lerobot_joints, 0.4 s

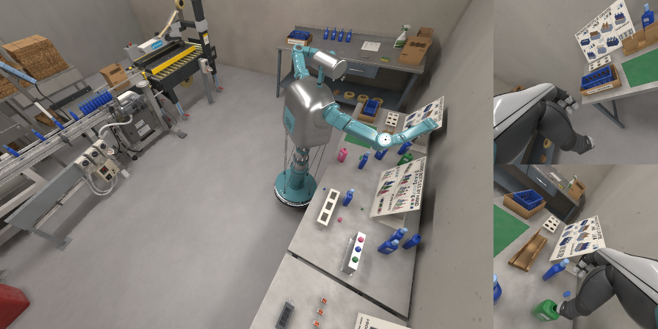R joints 68 54 -47 66 82 -70 -24, 582 -414 254, 0 1 -100, 89 46 0, 65, tips 15 7 124, 21 87 126, 4 87 125. L joints -18 109 17 112 94 -44 19, 454 382 311, 0 0 -100, -97 24 0, 60, tips 15 -9 124, 21 -84 126, 4 -84 125. Torso joints 439. Base. Camera -709 -1134 1308, 10 63 -77, 97 -25 -7
{"right_j1.pos": 67.5, "right_j2.pos": 53.7, "right_j3.pos": -46.9, "right_j4.pos": 66.4, "right_j5.pos": 81.9, "right_j6.pos": -69.5, "right_j7.pos": -23.7, "right_grip.pos": 68, "right_thumb_x.pos": 15.4, "right_thumb_y.pos": 6.9, "right_thumb_z.pos": 124.4, "right_index_x.pos": 21.0, "right_index_y.pos": 86.8, "right_index_z.pos": 125.7, "right_middle_x.pos": 4.2, "right_middle_y.pos": 87.1, "right_middle_z.pos": 125.3, "left_j1.pos": -17.5, "left_j2.pos": 109.2, "left_j3.pos": 16.9, "left_j4.pos": 112.4, "left_j5.pos": 94.0, "left_j6.pos": -43.6, "left_j7.pos": 18.6, "left_grip.pos": 63, "left_thumb_x.pos": 15.3, "left_thumb_y.pos": -8.8, "left_thumb_z.pos": 124.5, "left_index_x.pos": 21.1, "left_index_y.pos": -83.9, "left_index_z.pos": 125.6, "left_middle_x.pos": 4.2, "left_middle_y.pos": -84.5, "left_middle_z.pos": 125.3, "t1.pos": 438.5, "forward.pos": 0.0, "left.pos": 0.0, "turn_left.pos": 0.0}

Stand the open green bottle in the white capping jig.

{"right_j1.pos": 62.8, "right_j2.pos": 47.9, "right_j3.pos": -45.3, "right_j4.pos": 49.7, "right_j5.pos": 83.8, "right_j6.pos": -62.1, "right_j7.pos": -38.6, "right_grip.pos": 53, "right_thumb_x.pos": 15.3, "right_thumb_y.pos": 17.8, "right_thumb_z.pos": 124.6, "right_index_x.pos": 21.0, "right_index_y.pos": 79.7, "right_index_z.pos": 125.7, "right_middle_x.pos": 4.1, "right_middle_y.pos": 82.9, "right_middle_z.pos": 125.3, "left_j1.pos": -18.1, "left_j2.pos": 108.9, "left_j3.pos": 17.0, "left_j4.pos": 112.1, "left_j5.pos": 94.5, "left_j6.pos": -43.2, "left_j7.pos": 17.3, "left_grip.pos": 53, "left_thumb_x.pos": 15.3, "left_thumb_y.pos": -14.8, "left_thumb_z.pos": 124.4, "left_index_x.pos": 21.1, "left_index_y.pos": -79.0, "left_index_z.pos": 125.5, "left_middle_x.pos": 4.2, "left_middle_y.pos": -79.4, "left_middle_z.pos": 125.1, "t1.pos": 438.6, "forward.pos": -0.1, "left.pos": 0.0, "turn_left.pos": 0.0}
